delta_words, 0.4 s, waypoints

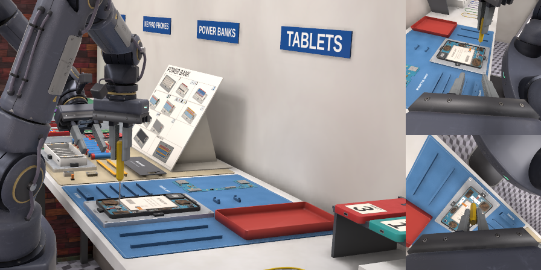R -164 310 1416, 0 100 -1, -94 0 33, 15. L -248 329 1574, 44 63 -64, -82 0 -57, 40. Base. Camera 1301, 1 18 98, 100 -4 0

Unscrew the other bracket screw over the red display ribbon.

R down 3 near 3 cw 29 close 15 L right 0 B500500500
